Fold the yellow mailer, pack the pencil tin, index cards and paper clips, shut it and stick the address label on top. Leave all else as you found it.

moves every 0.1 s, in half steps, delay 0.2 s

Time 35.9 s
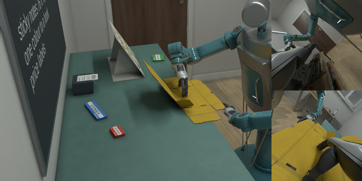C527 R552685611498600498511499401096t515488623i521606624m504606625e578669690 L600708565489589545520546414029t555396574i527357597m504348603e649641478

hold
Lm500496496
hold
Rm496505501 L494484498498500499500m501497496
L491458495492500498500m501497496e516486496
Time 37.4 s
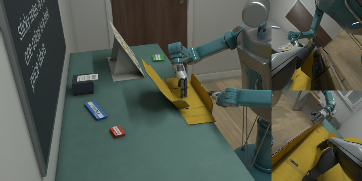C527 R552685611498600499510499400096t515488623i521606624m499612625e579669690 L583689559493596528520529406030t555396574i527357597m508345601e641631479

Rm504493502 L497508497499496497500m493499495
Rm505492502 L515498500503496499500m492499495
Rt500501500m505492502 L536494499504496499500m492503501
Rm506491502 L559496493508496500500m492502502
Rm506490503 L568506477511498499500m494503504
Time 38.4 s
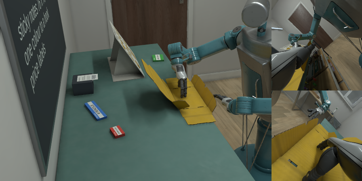C527 R551685610498600499509499400096t516487623i521606624m502611624e578669690 L595693551492594533521535409030t555396574i527357597m499345597e659636476

Rt499502500m507485503 L496492472489500496500m504502504
Rt499502500m507484503 L474492484m502502502
Rm506484503 L456492493m501502502
Rt500502500m504484503 L448488499
Rm504484503 L445484508
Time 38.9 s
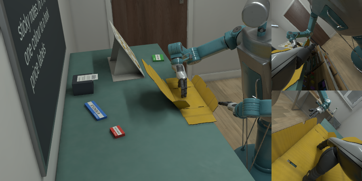C527 R551685610498600499509499400096t515489623i521606624m505609625e578669690 L597692540493596526521526406029t555396574i527357597m504347602e665637476

Rm503483503 L446484519e443478503
Rt500502500 L448488532500500500500
L452492542498502499500m496497497
Rt500503501m503483504 L457496545500508500500
Rt501503501 L463500539500512500500m497497496
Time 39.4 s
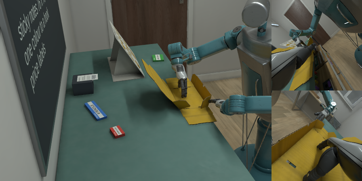C527 R551685610498600498509499400096t515490623i521606624m506608625e578669689 L584689543494596526521526406028t555396574i527357597m507349605e650632477

Rt501502501m501484504 L475502528500510500500
Rm501484503 L488502513500506500500
L503502490500500500500m501500501
Rm501484503 L520500462500492500500m502501502
L532500445500488500500
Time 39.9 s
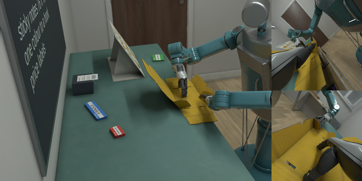C527 R552685610498600498510498400096t516493624i521606624m506607626e578669690 L577688551496596526513526404030t555396574i526357597m503345600e638630480

Rt500500499m500484502 L536498438500488500500m501500499
L527500452498492499500m500501500
L511500476
Rt500499501 Lm500500501
Rt500497501
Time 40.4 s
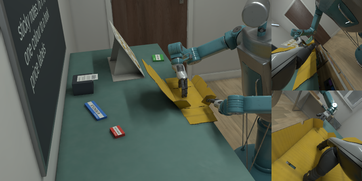C527 R552685610498600498510498401096t516493623i521606624m505606625e578669689 L584688539494597525521526406029t555396574i526357597m504347602e653633477

Rt500497500
Rt500496499m501485502 Lm500500499
Rm501486502 Lm500501500
Rt500497499
L496502501m500501500
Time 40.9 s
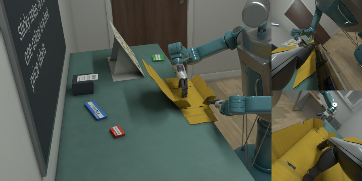C527 R552685610498600498510498401096t515489623i521606624m505606625e578669689 L584688539494597525521526406029t555396574i526357597m504347603e653633477

Lm500501500
Rt499500500m500486503 Lm500497495
Rt500501500
hold
hold
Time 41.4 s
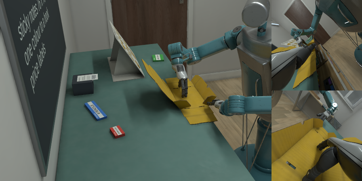C527 R552685610498600498510498401096t515487623i521606624m504606625e578669689 L584688539494597525521526406027t555396574i526357597m504352609e652633477

R504526508
R508526509m501486503 Lm500501500
R514526509 Lm500497496
R518526510
R519526508
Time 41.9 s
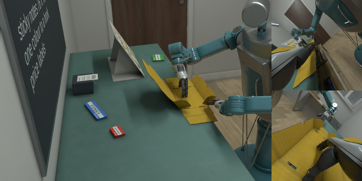C527 R553685610498600498510498401096t515488623i521606624m502607625e579669690 L584688539494597525521526406027t555396574i526357597m504352608e652633477

R517526507
R506526506m505486503
R496526505
Rm506487503
hold
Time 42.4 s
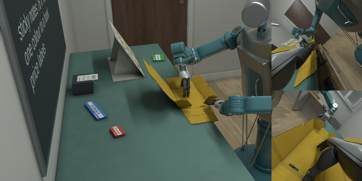C527 R555685611498600498509498400096t515488623i521606624m501605625e579670691 L584688539494597525521526406028t555396574i526357597m504350606e652633477

R503528505
hold
Rm503488503
hold
hold
Rm503489503
hold
hold
hold
Rm503490502
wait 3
Rm502491503
hold
hold
Rm502491503
hold
hold
